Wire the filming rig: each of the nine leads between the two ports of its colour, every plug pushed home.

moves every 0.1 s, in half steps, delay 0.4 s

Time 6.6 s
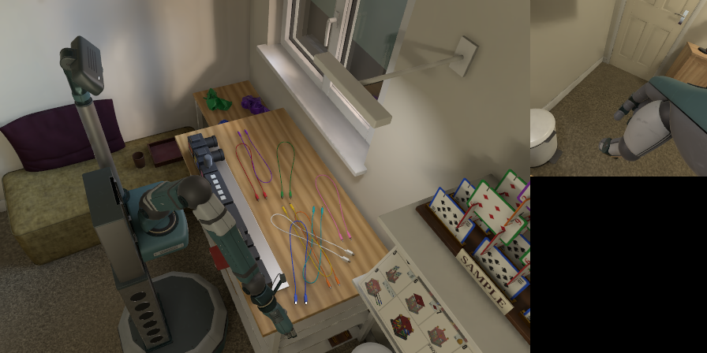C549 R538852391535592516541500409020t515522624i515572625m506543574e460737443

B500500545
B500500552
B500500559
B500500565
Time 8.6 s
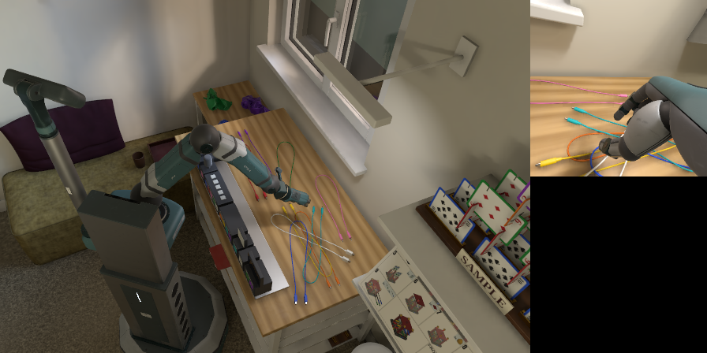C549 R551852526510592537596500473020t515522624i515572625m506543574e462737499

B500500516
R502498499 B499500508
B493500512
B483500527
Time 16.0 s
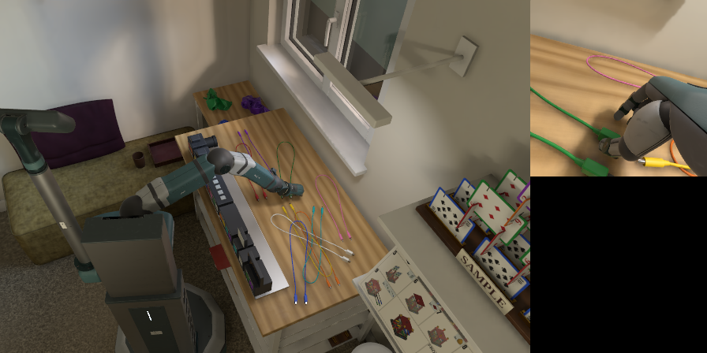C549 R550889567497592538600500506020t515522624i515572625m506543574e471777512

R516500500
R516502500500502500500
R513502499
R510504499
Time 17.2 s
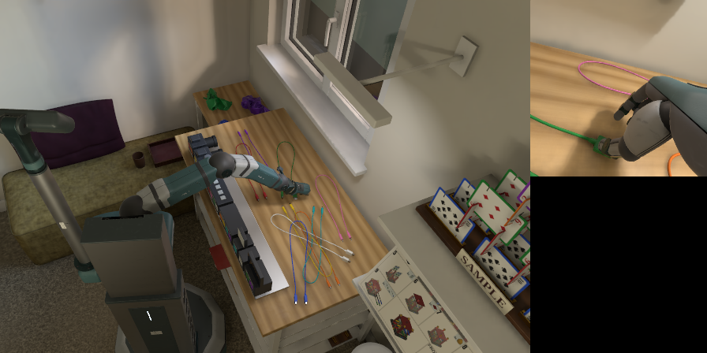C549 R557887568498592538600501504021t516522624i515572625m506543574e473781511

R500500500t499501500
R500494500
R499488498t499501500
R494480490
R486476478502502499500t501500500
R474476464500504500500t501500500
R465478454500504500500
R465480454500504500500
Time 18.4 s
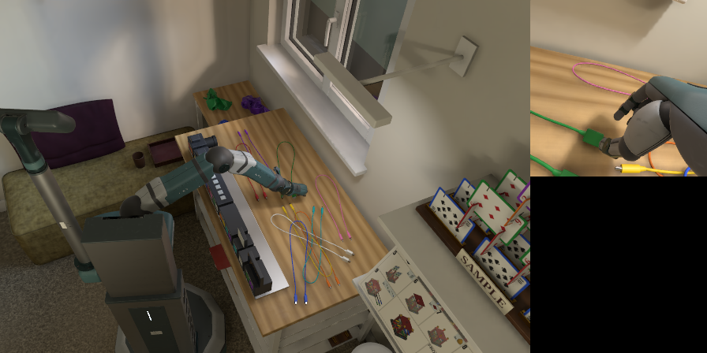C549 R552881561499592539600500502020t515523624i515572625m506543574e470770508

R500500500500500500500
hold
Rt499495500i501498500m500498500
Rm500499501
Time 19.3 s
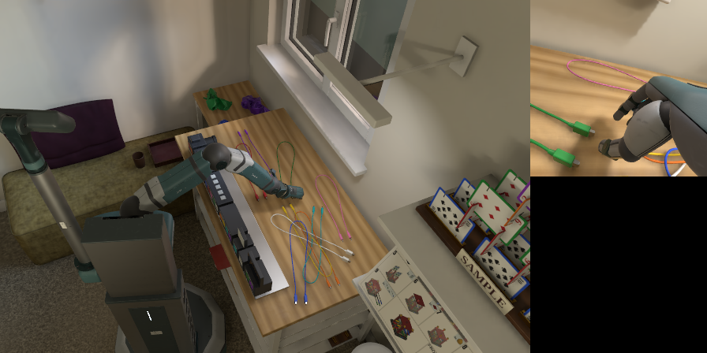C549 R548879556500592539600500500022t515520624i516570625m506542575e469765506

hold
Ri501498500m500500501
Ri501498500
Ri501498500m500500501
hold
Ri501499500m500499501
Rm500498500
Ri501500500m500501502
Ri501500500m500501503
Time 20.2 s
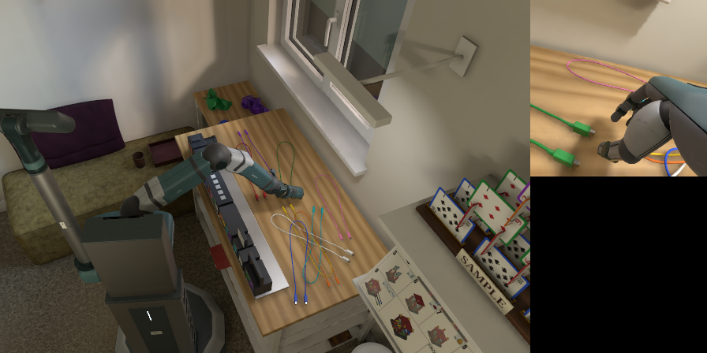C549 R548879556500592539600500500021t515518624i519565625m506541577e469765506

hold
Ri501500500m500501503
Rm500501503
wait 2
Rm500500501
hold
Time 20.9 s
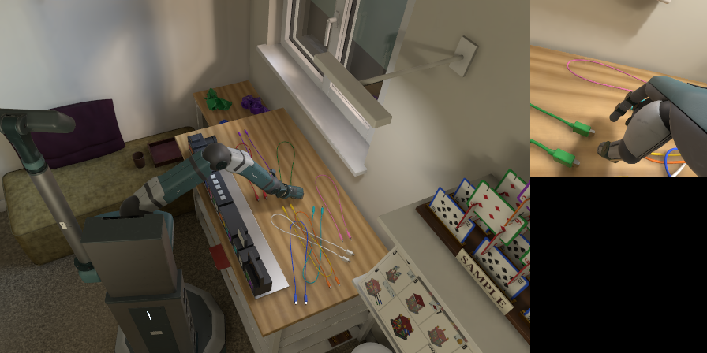C549 R548879556500592539600500500021t514518624i521565625m506542582e469765506

Rm500500501
hold
Rm500500501
Rm500498500
Rm499501503
hold
Rm499501503
Rm500501503
Rm500501503
hold
Rm500502503
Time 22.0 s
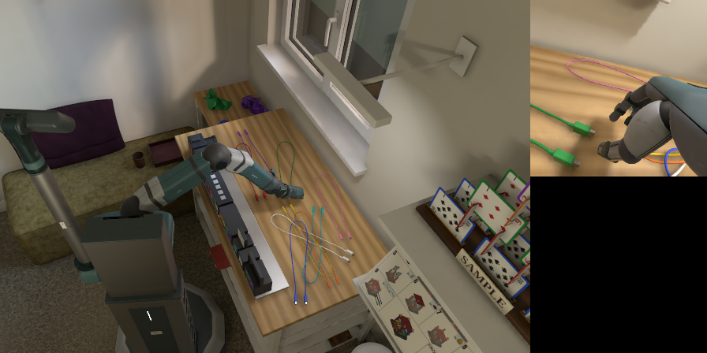C549 R548879556500592539600500500021t514518624i521565625m505543587e469765506

hold
Rm500502503
hold
Rm500502502
Rm500502502
Rt500502500i500502500m500498500
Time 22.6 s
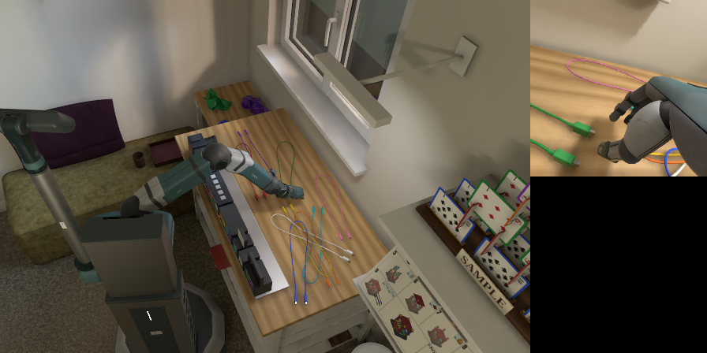C549 R548879556500592539600500500023t514518624i521565625m505545592e469765506

Rm500498500
Ri500502500m500498500
Ri500503500m500498500
hold
Ri500503500m500498500
Rm500498500
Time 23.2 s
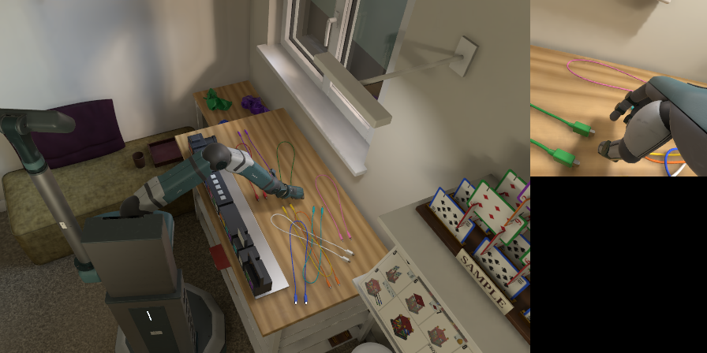C549 R548879556500592539600500500022t515519624i521566625m505545594e469765506

Rm500498500
Rm500498500
Rm500498500
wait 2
R494500500m500499502
R487498498
R479496497503502500500m500500502
R470496497504502499500m500500503
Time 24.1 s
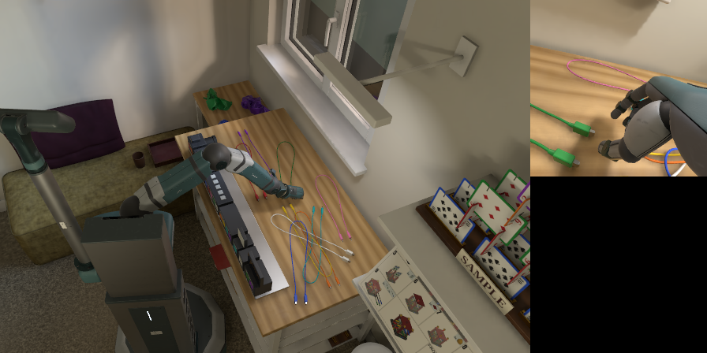C549 R548879556500592539600500500021t515519624i521570625m505540594e469765506

R463496495504502499500
R461496495503502500500m500500503
R463496495504502502500m500500503
R468496497
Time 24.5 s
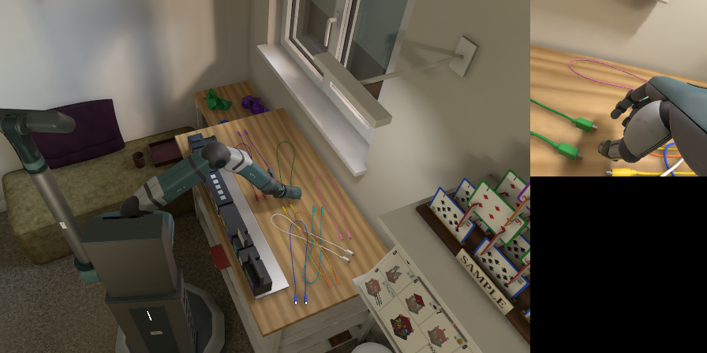C549 R545879555500592540600500499021t515519624i521570625m505540596e468763506

R475498498503500500500m500500503
R483498499m500501503
hold
Rm500501503
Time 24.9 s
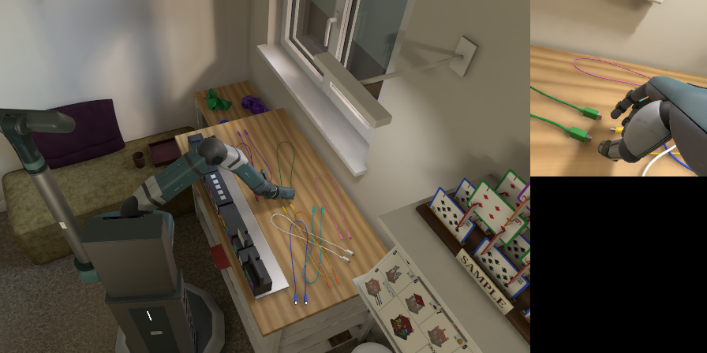C549 R537878554501590543600500498021t515519624i521570625m505540600e466759505

R498502501
Rm500500502
Rm500500502
Rm500500502
R502496493m500501503
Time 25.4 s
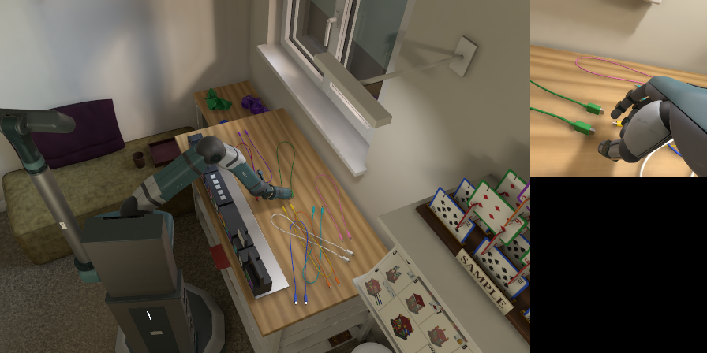C549 R534877554501590544600500498021t515519624i521570625m505541604e464757505

R507488478497502500500
R513480451493502498500m500501503
R522472425487500498500
R527472404480498499500m500501503
R531476393475494498500
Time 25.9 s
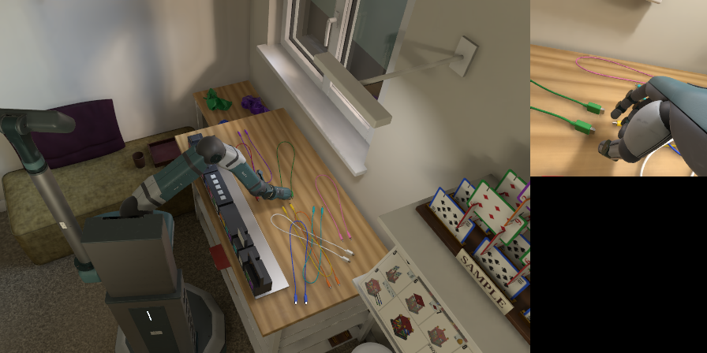C549 R534877553501590543600500498021t515520624i521570625m505541608e464757505

R533482389472490498500m500501503
R534486387473490500500m500501503
R532484394477494501500m500502503
R529484403483500502500m500502503
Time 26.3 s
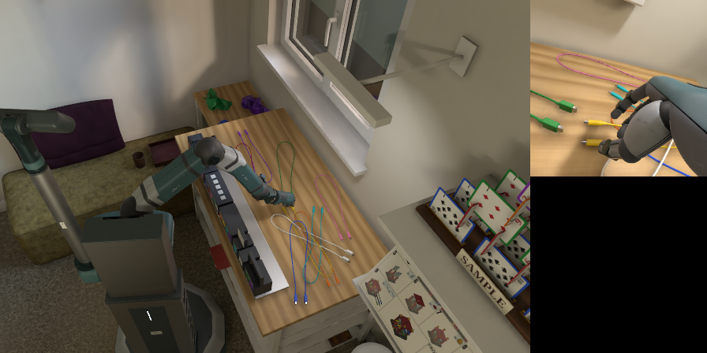C549 R538873539502594535600499498022t515520624i521570625m505542611e464751498

R522488419490504501500m500502503
R515490444494504500500
R509494468
R504498486
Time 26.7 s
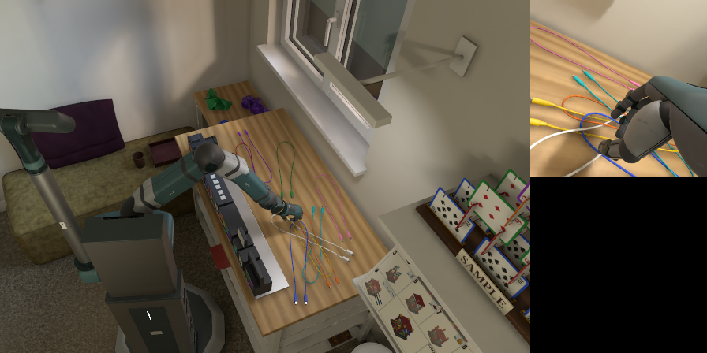C549 R545869515500599517600499504023t515520624i521570625m505544615e465748487

hold
R500500497
hold
hold
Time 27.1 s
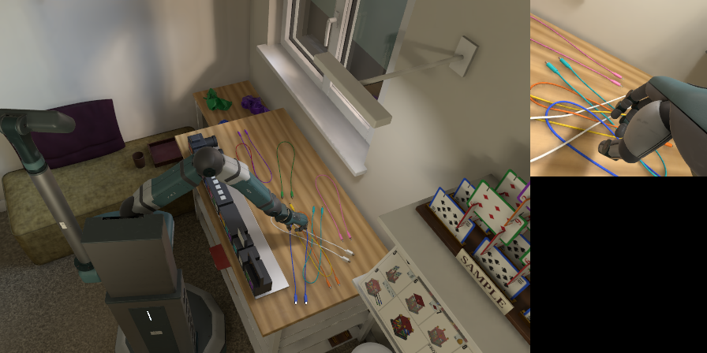C549 R549867502501599512600499503023t515520624i521570625m505546618e465747482

B501500501
B508500505
B522500514
B537501522
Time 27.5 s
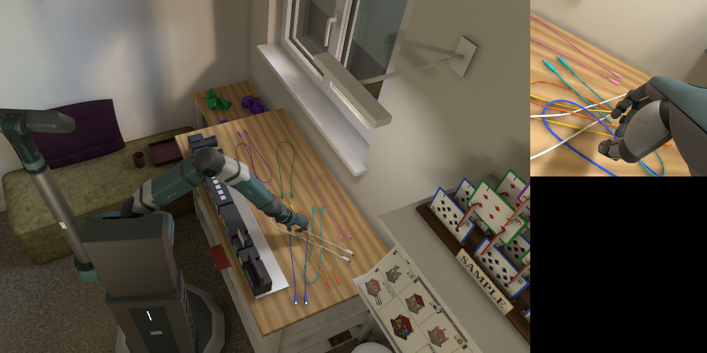C549 R549867502501599512600499502023t515520624i521570625m505546618e465747481

R498500507 B548501527
B555501531
B558501534
B555501535
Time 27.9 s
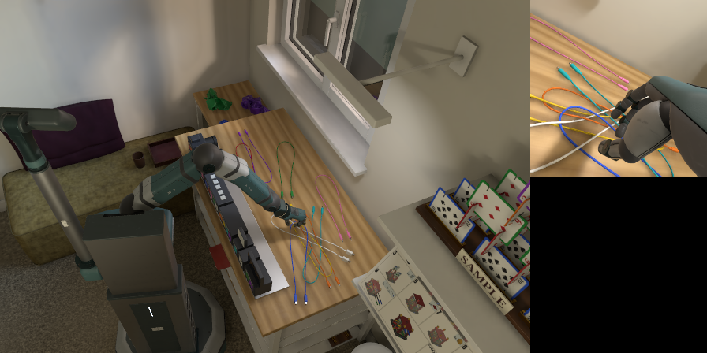C549 R546867513500599512600499506023t515520624i521570625m505546618e464747487

R500500500 B548501532
B537501525
B522500515
R502500496 B508500505
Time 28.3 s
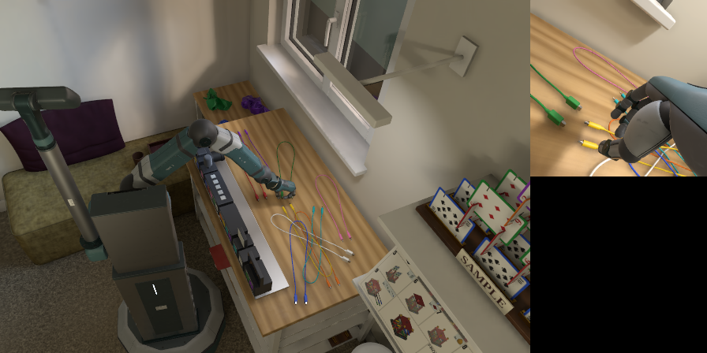C549 R536867551499599512599499516023t515520624i521570625m505546618e457747516

hold
hold
hold
hold
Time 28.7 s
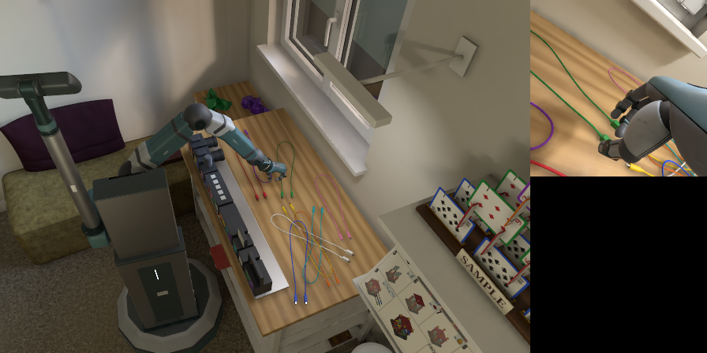C549 R528867573498599511598499522023t515520624i521570625m505546618e450747536

hold
hold
hold
R508506485500504500500
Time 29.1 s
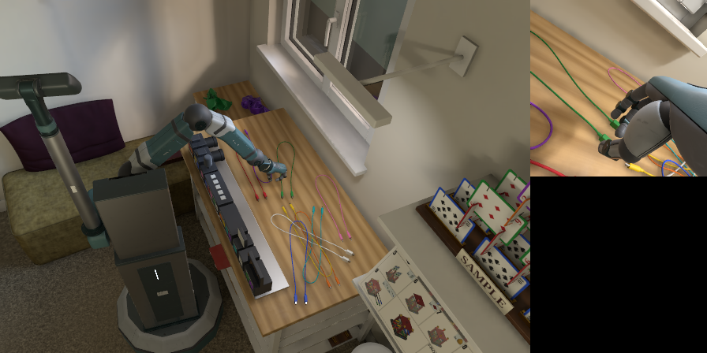C549 R528867572498599511598499522023t515520624i521570625m505546618e450747536

R518514466500508500500
R525528449500510500500
R526540442500512500500
R523540453500510500500
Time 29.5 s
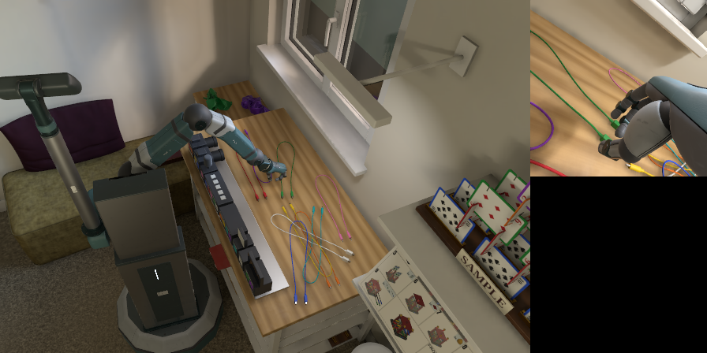C549 R528867572498599511598499522023t515520624i521570625m505546618e450747536

R515532468500506500500
R507516486
R502506493
R500500497
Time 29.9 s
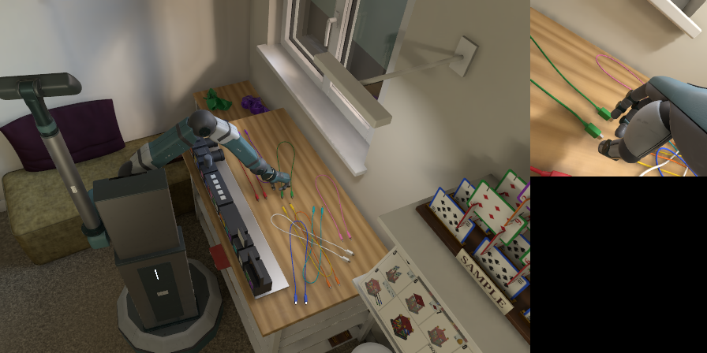C549 R533874562499599512599499514023t515520624i521570625m505546618e455751533

hold
hold
hold
Rt499495500i500496501m500497497
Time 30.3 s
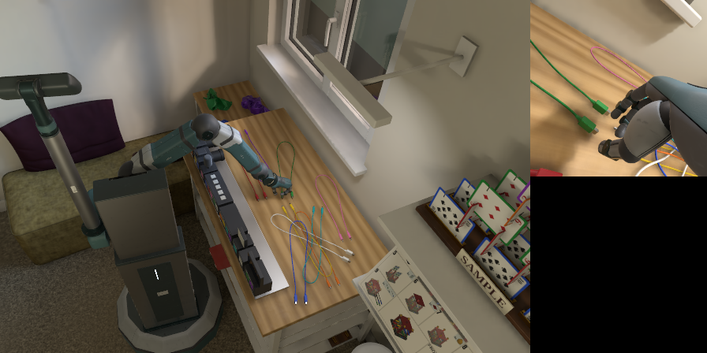C549 R535877559499599512599499512023t515520624i521570625m505546618e457754532

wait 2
Rt500498500i500494499m500499499
Rm500500499
hold
Ri500499500
hold
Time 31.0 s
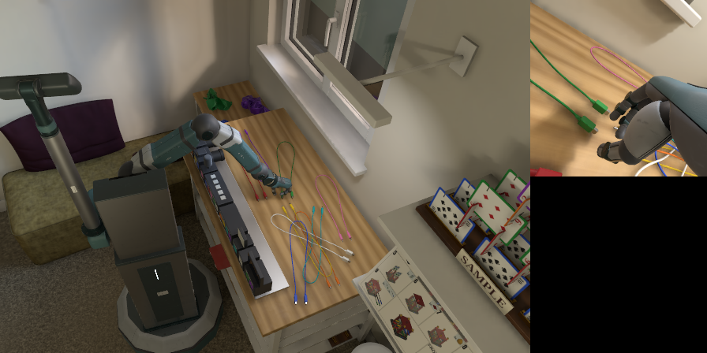C549 R535877559499599512599499512025t514515624i521567626m505543615e457754531

hold
R509508513500498500500t500499500
R518518527500496500500
R527528537500496500500
R529532542500494500500
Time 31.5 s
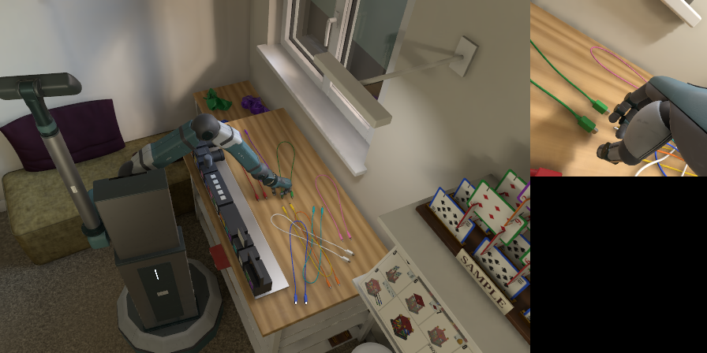C549 R535877559499599512599499512023t514515624i521562625m505543614e457754531

R519532531
R510532515
R504528505
R498524501
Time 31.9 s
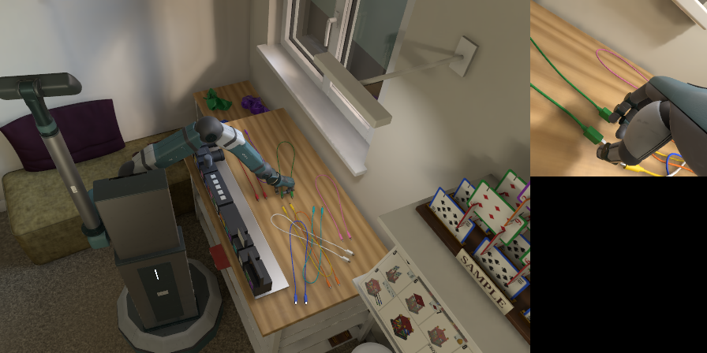C549 R539881565499599512599500515024t514514624i521562625m505543614e460759534

R494516500
R492508499
R489500499
R486494499
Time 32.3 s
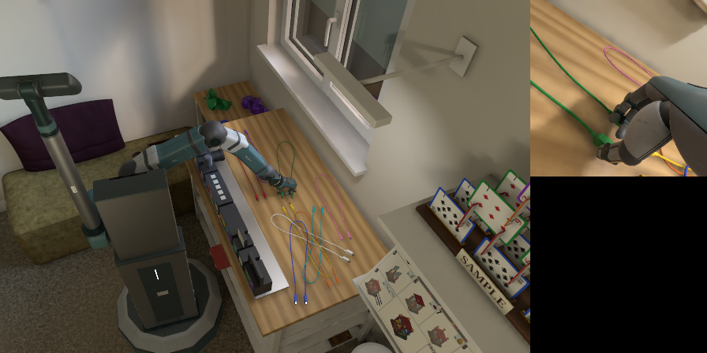C549 R541888568498599512599500517024t514514624i521562625m505543614e463766536

R484494500500498500500
R484496500
R484498500
R484500500
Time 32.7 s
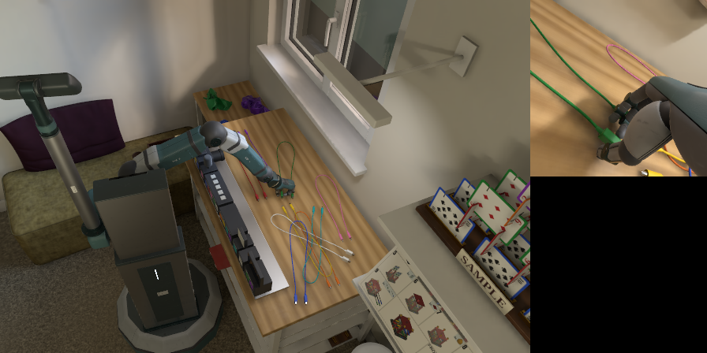C549 R539889568499599512599499517024t514514624i521562625m505543614e463767537

R486504499
R489506499
R490506501
R493506501
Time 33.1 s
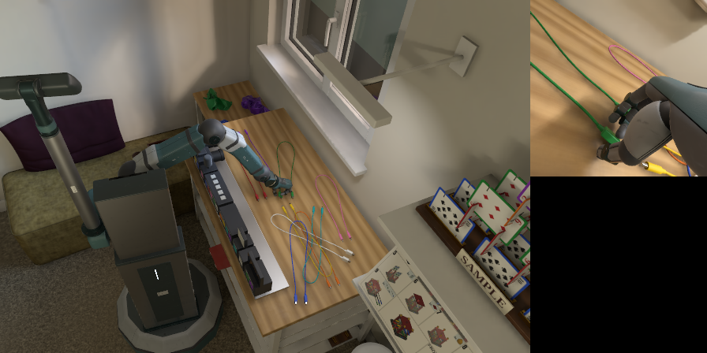C549 R536889568499599512598499517024t514514624i521562625m505543614e462765537

hold
hold
hold
Rt501507500i500497500
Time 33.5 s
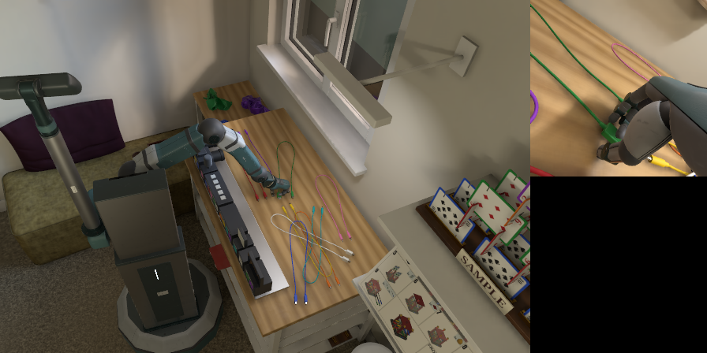C549 R534890568499599512598499518024t514514624i521562625m505543614e461764537

hold
hold
Ri500497500
Ri500497500
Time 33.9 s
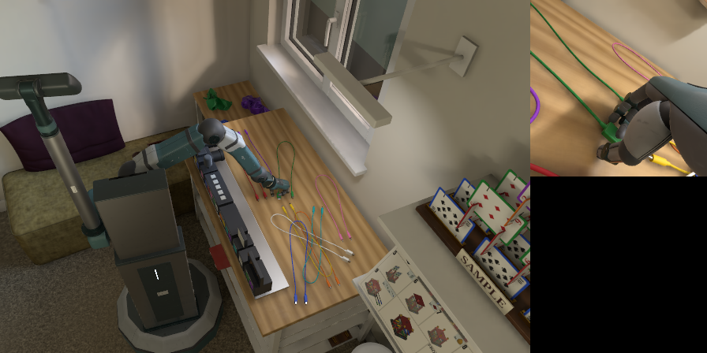C549 R533890568498599512598499518024t514514624i521562625m505543614e461764537

hold
R499500498i500497500
Ri500498500
Rt500499500
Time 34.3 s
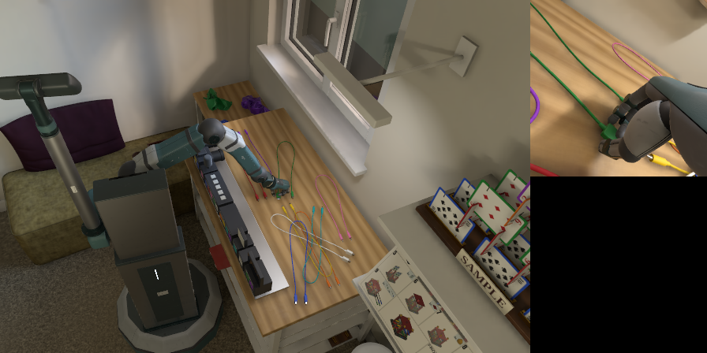C549 R533890568498599512598499518015t515521624i521559626m505543614e462764537

hold
hold
R500500497
R499498496502502499500
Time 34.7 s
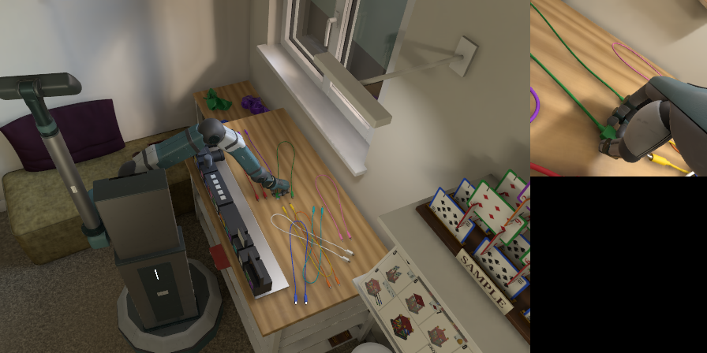C549 R533890568498599512598499518014t515521624i521556626m505543614e462764537

R499498496506508500500
R500500494508512501500
R500500494511514501500
R499500496513516502500
R500500497513518502500
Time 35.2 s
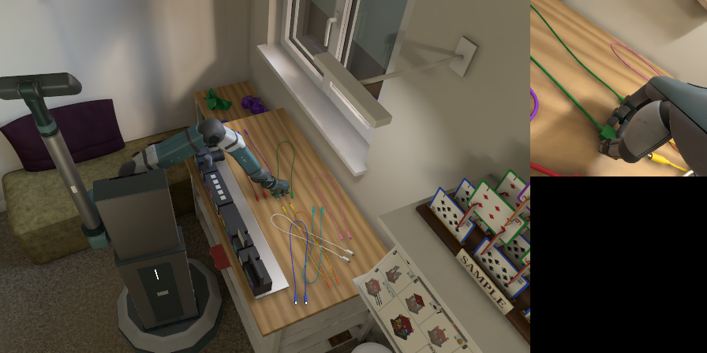C549 R533890567499599513599499516014t515520624i521556626m505543614e461764537

R500500497514516501500
R499500496511514501500
R497500497510512502500
R499502498506508500500m500500501
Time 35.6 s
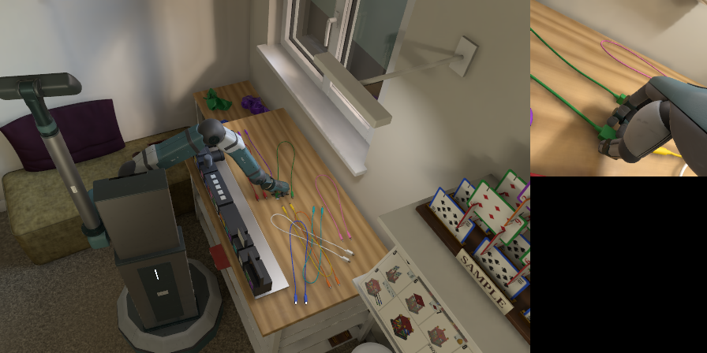C549 R533890567500598521600499505014t515520624i521556626m505543614e462764536

hold
Rm500500501
hold
hold
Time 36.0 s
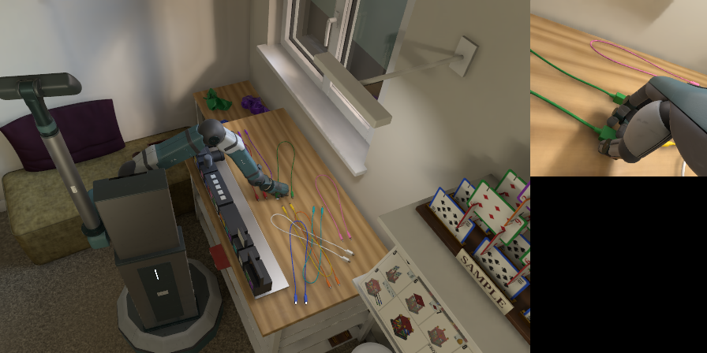C549 R533890566501596529600500495014t515520624i521556626m505543614e462764536

Rm500502502
Rt500510500i497498500m500497489
Ri495496500m501500463
Rt500510500i496496500m501502462
Rt500507499i498496498
Rt501510498i501491496m501502492
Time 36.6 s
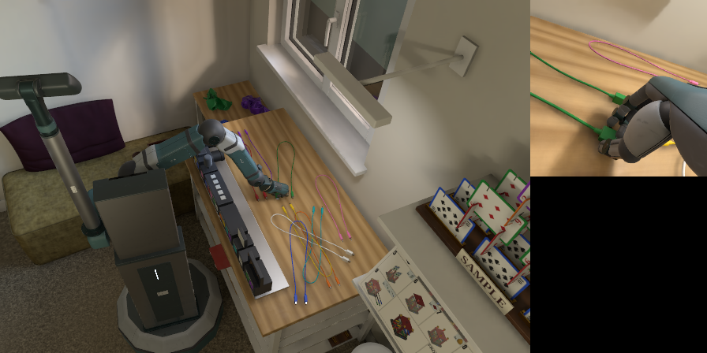C549 R533890566502596529600500494014t515520624i521556626m505542614e462764536

Rt501511497i502490495m500500497
Ri502492496m500500497
Rm500500497
Rt500511498m500500497
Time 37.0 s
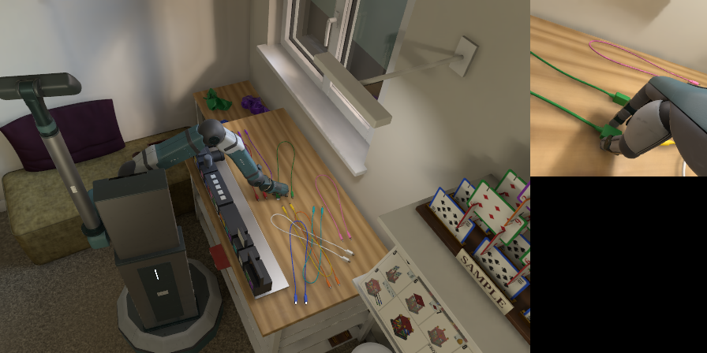C549 R533890566502596529600500494009t514525625i516556627m506543576e462764536

hold
Rt500509498m500500497
hold
Rt500509498m500500497
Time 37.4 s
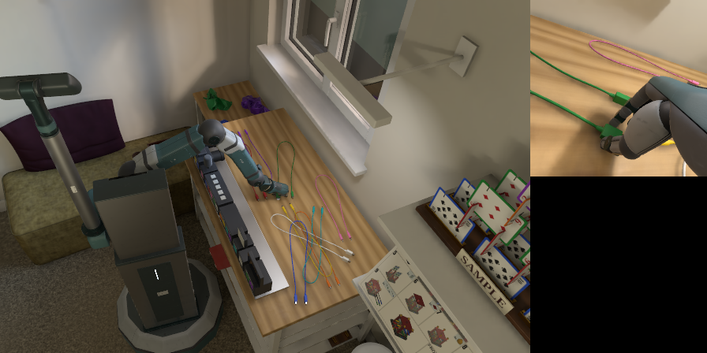C549 R533890566502596529600500494009t514526625i517556626m506543572e462764536

R500498500
R500492500t499509498m500500497
R500484500
R501468507497496500500i501492497m500501498
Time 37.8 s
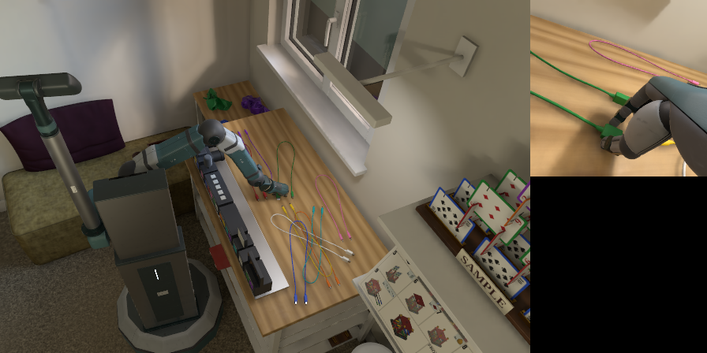C549 R533890566502596529600500494009t514526625i517556626m506543568e462764536

R503454516494490500500
R505446530489480496500m500501499
R506444543482470495500
R506458546475460493500
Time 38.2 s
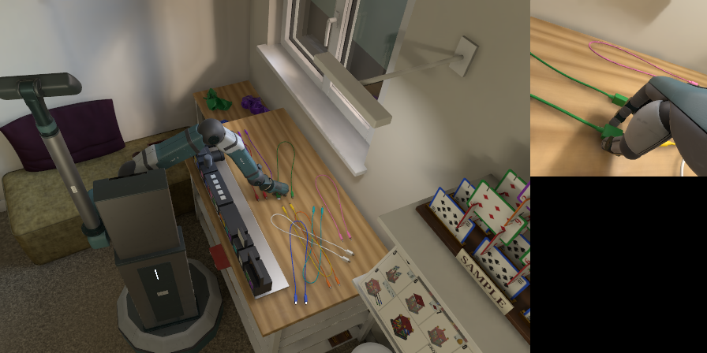C549 R533889566502596529600500494009t513526625i517556626m506543566e461763535

R506476543471456491500
R505490539471454488500
R502498536471454488500
R502504538471454488500
